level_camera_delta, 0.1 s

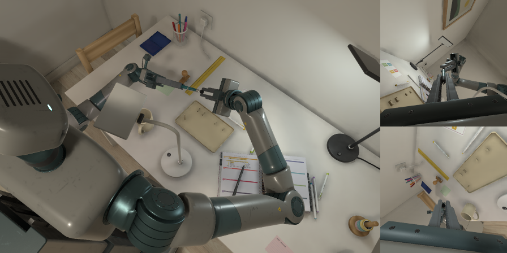R 66 877 567, -47 66 58, -27 51 -81, 12. L -37 908 621, 85 -26 -45, -43 -84 -34, 12. Base. Camera 1120, 1 90 43, 100 -1 0

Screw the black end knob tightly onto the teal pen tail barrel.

R499501501500500500496 L500500500500500500488 B500500500
